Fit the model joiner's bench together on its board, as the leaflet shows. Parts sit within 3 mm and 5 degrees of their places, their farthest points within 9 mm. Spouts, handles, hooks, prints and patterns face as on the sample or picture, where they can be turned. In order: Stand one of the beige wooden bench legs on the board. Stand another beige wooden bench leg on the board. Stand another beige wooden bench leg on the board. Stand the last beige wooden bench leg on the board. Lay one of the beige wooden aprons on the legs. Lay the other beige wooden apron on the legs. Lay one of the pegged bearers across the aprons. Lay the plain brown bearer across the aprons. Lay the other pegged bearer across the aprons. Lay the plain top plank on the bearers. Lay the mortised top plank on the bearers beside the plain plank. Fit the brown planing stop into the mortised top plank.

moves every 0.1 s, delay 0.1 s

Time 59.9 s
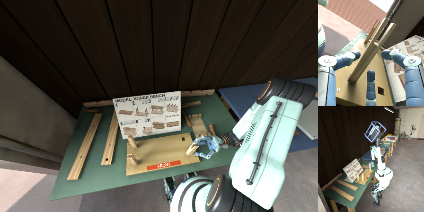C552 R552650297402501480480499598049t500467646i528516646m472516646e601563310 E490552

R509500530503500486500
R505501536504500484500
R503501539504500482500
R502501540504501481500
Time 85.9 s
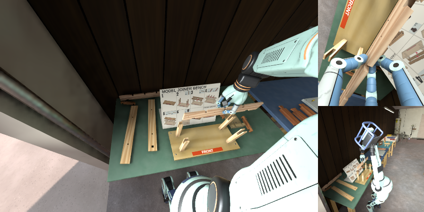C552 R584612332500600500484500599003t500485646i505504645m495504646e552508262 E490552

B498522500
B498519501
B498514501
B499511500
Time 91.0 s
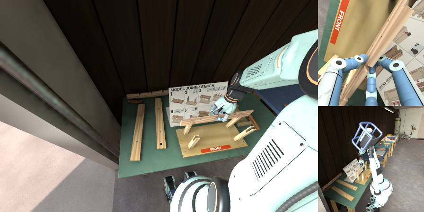C552 R584630333500600499484501599003t500485646i505504645m496504646e556512273 E490552

R500506500
R500506500
R500506500
R500506500
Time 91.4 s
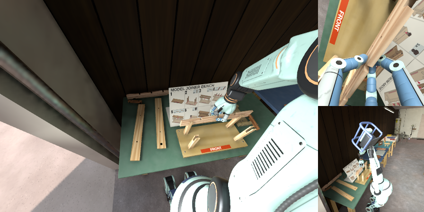C552 R584631333500600499484501599003t500485646i505504645m496504646e556512273 E490552

R500506500
R500507500501500500500
R500507500
R500506500
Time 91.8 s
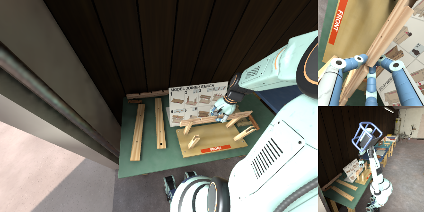C552 R584633333500600500485500599003t500485646i505504645m496504646e556512274 E490552

R500506500
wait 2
R500503500
R500501500
R500502500
R500503501
R500504500
R500505500
R500507500
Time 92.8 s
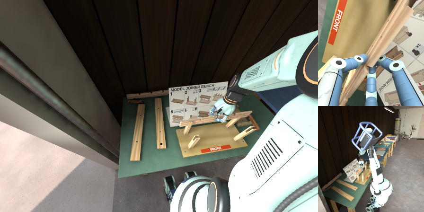C552 R584633333500600500484500599003t500485646i505504645m496504646e556512274 E490552

R500508500
R500507500
R500506500
R500506500
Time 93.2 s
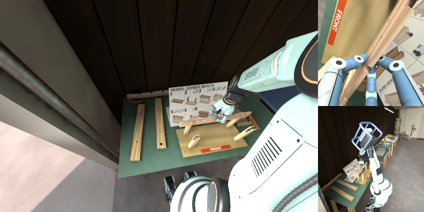C552 R584634333500600500484500599003t500485646i505504645m496504646e556512274 E490552

R500506500
R500506500
R500506500
hold
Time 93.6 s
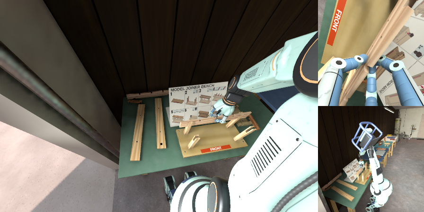C552 R584635333500600500484500599003t500485646i505504645m496504646e557513275 E490552

hold
R500502501
R500500501t500521488i476485480m525485479
R500500501t500507497i491494495m509494495
Rt500499500i501500500m499500500
Rt500497500i502502500m497502500
Rt500496499i504502499m496502499
